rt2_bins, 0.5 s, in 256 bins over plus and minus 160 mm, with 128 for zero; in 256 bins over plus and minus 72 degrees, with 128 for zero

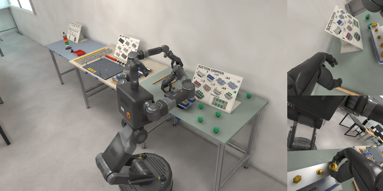R 397 118 953, 1 -1 -100, -84 54 -1, 19, tips 15 29 124, 24 63 125, 5 63 125, -10 41 61, -21 40 55. L 621 259 1043, 0 -1 -100, -70 71 -1, 47, tips 15 -16 124, 24 -77 125, 6 -77 125, -10 -41 66, -22 -40 59. Base. Camera -577 -1288 2066, 39 74 -55, 85 -52 -11

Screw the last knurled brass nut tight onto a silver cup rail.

0 128 128 128 128 128 57 244 128 128 128 128 128 128 128 128 128 128 129 126 127 129 126 128 128 128 128 128 128 131 128 128 128 128 128 128 128 128 128 128 128 128 128 128 128 128 128 128
